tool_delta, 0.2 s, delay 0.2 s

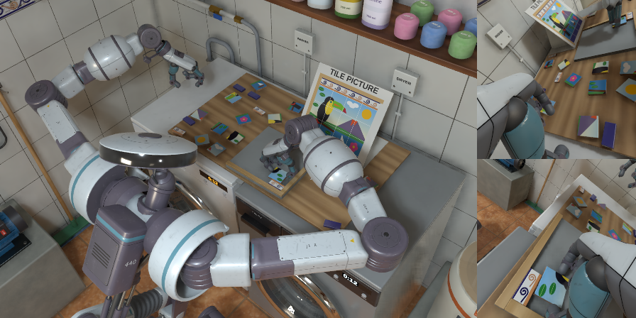R 46 1270 1112, 14 98 -10, -76 18 63, 37, tips 20 19 142, 23 98 144, 9 54 91. L -301 1170 1522, 0 100 1, -100 0 4, 37, tips 23 -18 142, 23 -98 144, 8 -54 93. Base. Camera 1314, -6 73 68, 100 8 0

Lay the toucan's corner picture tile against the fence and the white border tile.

R503476504501500500499t501500500i500500500m500500501 L501499499500500500499t500499500i500500500m500500499 B500500500
